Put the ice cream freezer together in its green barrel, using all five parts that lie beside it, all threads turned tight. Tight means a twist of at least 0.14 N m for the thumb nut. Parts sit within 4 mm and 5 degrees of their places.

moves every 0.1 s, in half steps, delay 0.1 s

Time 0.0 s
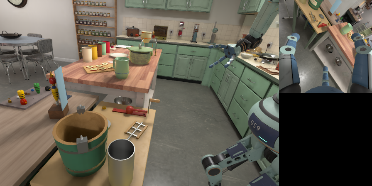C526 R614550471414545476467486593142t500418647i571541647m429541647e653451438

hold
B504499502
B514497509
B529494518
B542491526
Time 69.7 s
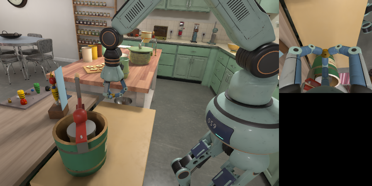C526 R475580390499600500576501435017t500483631i514508632m486507631e542461387

R508454382498440498500
R498458380498440500500
R488462377500442500500
R478466379500446500500
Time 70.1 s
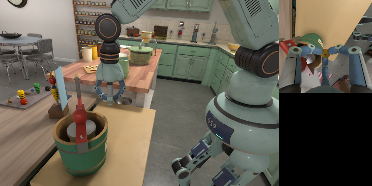C526 R476571368499600500595501469017t500483631i514508632m486507631e546458379

R468472378498450500500
R460480382498458500500
R459488392500466500500
R463500406500474500500
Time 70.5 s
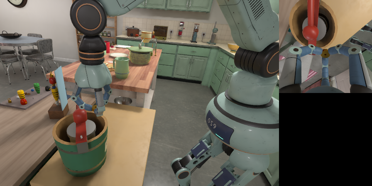C526 R469566342499600500600501503017t500483631i514508632m486507631e543463368

R468512428498482500500
R480524463498490500500
R493528488
R498518498
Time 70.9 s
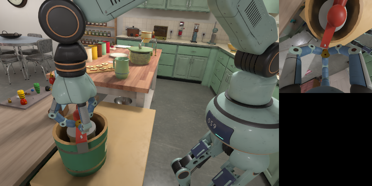C526 R463569329500600500599500515017t500483631i514508632m486507631e537473361

hold
hold
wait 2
R500502500
R500506500i489493492m511497494
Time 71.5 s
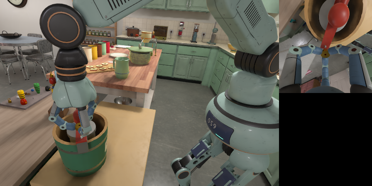C526 R463571329500600499599500515017t500483631i514508632m486507631e537474360

R500510500
R500512500
R500512500
R500512500502500500500
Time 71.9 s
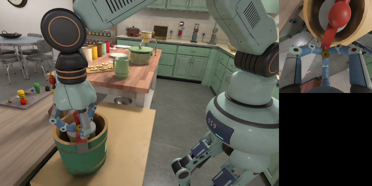C526 R463572329500600499599500515017t500483631i515507632m486508631e536474360

R500512500
R500510500
R500510500
R502512500
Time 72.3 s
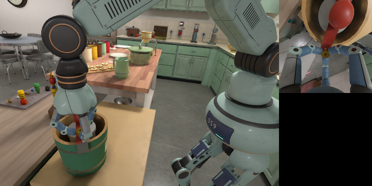C526 R463575329500600500599500515017t500483631i515507632m486508631e536476360

R500512500
R500512500
R500512500m510495494
R500508502
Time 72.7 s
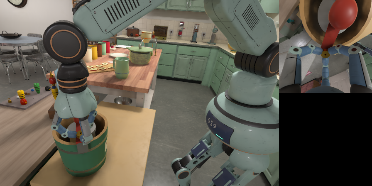C526 R463577329500600500599500515017t500483631i515507632m486508631e535477359

R500498500
R500498500
hold
hold
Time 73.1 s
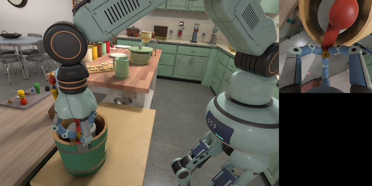C526 R463578329500600500599500515017t500483631i515507632m486508631e535477359

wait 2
R500500502500550502500t500508496i487493491m511494493
R500500502500600502500t500508495i486492490m512494492
R500500502500618500500t500509495m513494492
R500500502498620500500
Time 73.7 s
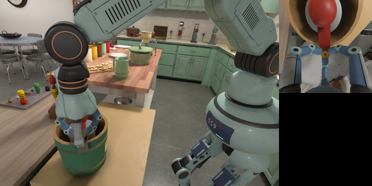C526 R463578329499600500595501469017t500483631i514507631m486507631e535476359

R500500502498620502500
R502500502500622502500
R502500502500620500500
R502500502500618500500
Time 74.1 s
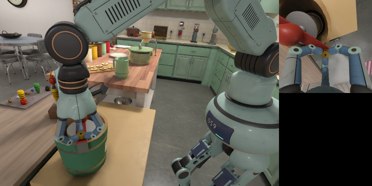C526 R463578329499600500535501406017t500483631i514508631m486508632e535476359

R502500502500622500500
R502500500498622500500
R502500500498618502500
R502500500500620502500
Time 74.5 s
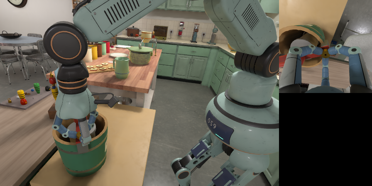C526 R463578329499600500448500414017t500483631i514508632m486508632e535477359

R502500500500618500500
R502500500498618500500
R502500500498618502500
R502500500500620502500
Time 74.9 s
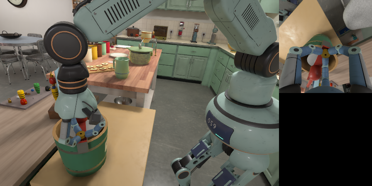C526 R463578329499600500401499486017t500483631i514508632m486508632e535477360

R502500500500622500500
R500500500500618500500
R500500500500620502500
R500500498500620502500
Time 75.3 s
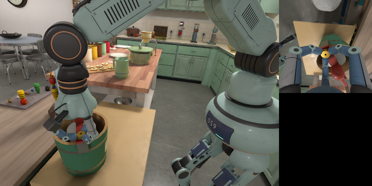C526 R463578329500600501427499568017t500483631i515508632m486508632e535477359

R500500498498622502500
R500500500498618502500
R500500500500620502500
R500500500500618500500
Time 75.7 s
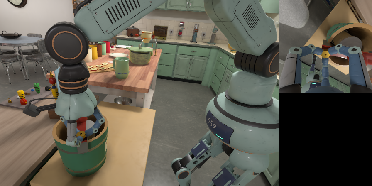C526 R463578329499600500508500600017t500483631i515508632m486507632e535476360

R500500500500618500500
R500500500500614502500
R500500500500570502500
R500500502500524500500
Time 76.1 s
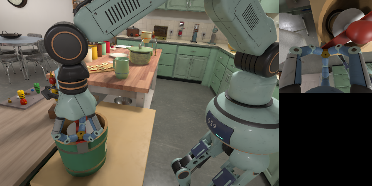C526 R463578329499600500579500562017t500483631i515508632m486507632e535477359

hold
hold
R500500500500488500500t500504498i492496495m507497496
R500500500500470500500t500501500i499500500m501500500
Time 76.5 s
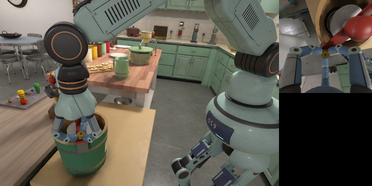C526 R463578329499600501581500559017t500483631i514508632m486507632e535477359

R500500502500434500500t500498500i502501500m498501500
R500502502500402498500t500496500i503501500m497502500
R500502500500384498500
R500500500500382498500
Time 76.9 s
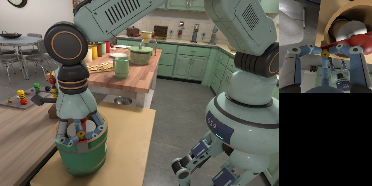C526 R463578329500600500538500592023t500480632i517509632m483508632e535477359

R500500500500380500500i502501500m499501500
R500500500500382500500m499501500
R500500500500382498500i501501500m499501500
R500500500500382498500
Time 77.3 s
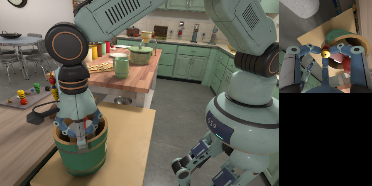C526 R463578329499600500452499588026t500479632i519510632m482510632e535476359

R500500500500382500500t500500501i500501500
R500500500500380500500
R500500500502382498500m499501500
R500500500502382498500
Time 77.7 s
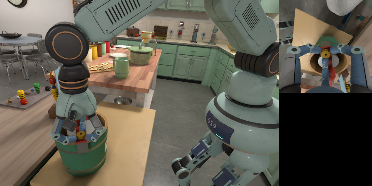C526 R463578329499600500402499519027t500478633i519511632m481510632e535476360

R500500500500382498500
R500500500500380498500
R500500500500382500500
R500500500500382500500
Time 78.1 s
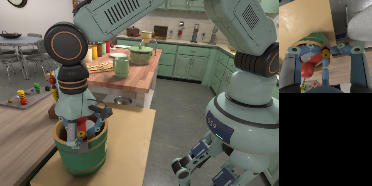C526 R463578329500600500423500436028t500478633i519511632m481511632e535477359

R500500500500380498500
R500500500500382498500
R500500500500382500500
R500500500502380500500
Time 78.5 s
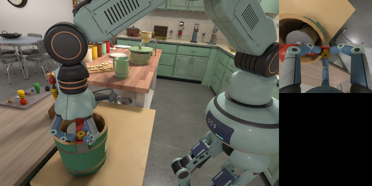C526 R463578329500600500501500400028t500478633i519511632m481511632e535477360

R500500500502382500500
R500500498500384498500
R500500500500382498500
R500500500500380500500
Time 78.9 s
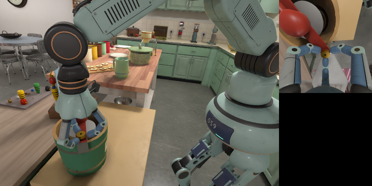C526 R463578329500600500578500437028t500478633i519511632m481511632e535477359

R500500500500382500500
R500500500500390500500
R500500500500428500500
hold
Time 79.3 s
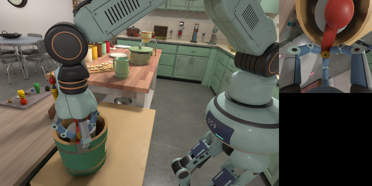C526 R463578329499600500599501514028t500478633i519511632m481511632e535477359

Rt500499500
R500500500500500500500
hold
R500500500500508500500t500505500i496498500m504498500
R500500500500550500500
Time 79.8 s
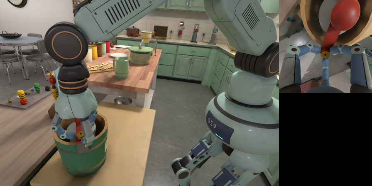C526 R463578329499600500598501518028t500478633i519511632m481511632e535476360

R500500500500596500500t500505500i496498500m504498500
R502500500500618500500t500499500i496497500m504498500
R502500500500620500500i501500500m504498500
R502502500500620502500t500504497i495497497m505497497
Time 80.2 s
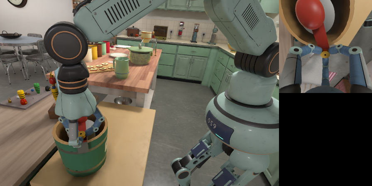C526 R463578329500600500581500442021t500480633i516508633m485509633e535477359

R500502500500622502500t500509494i489495492m510494492
R500500502500622500500t500512493i485492489m514492488
R500500502500620500500i486493490m514492489
R500498500500620502500t500509495m513491490
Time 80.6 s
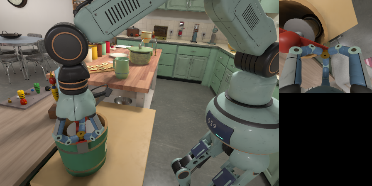C526 R463578329500600500516501401017t500484631i514507631m486509632e535477359

R500498500498622502500
R500498500498618502500
R500498502500618500500i487494491
R502498502500622500500
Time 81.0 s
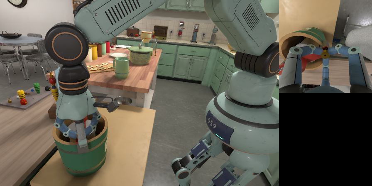C526 R463578329499600500433500425017t500484631i514507631m486509632e535477359

R502498502498622502500
R502498500498622502500
R502498500500622500500
R502498502500618500500
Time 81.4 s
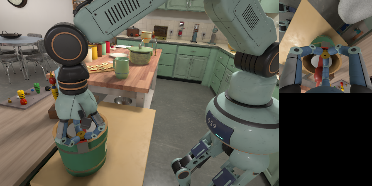C526 R463578329499600500400499507017t500484631i514507631m486509632e535477359

R502498502500620502500
R502498500500622502500
R502498500500622502500i486495491
R502498500498620502500
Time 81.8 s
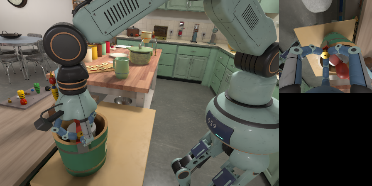C526 R463578329500600501443499582017t500484631i514507631m486509632e535477359

R502498500498620502500
R502498500500620502500
R502500500500622500500
R502500500500620500500
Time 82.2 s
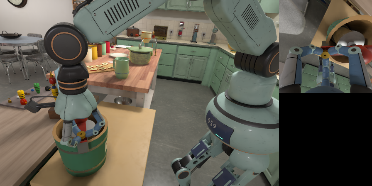C526 R463578329499600500528500596017t500484631i514508631m486509632e535477359

R502498498500614502500
R502498498500570502500
R500498498500524500500
hold
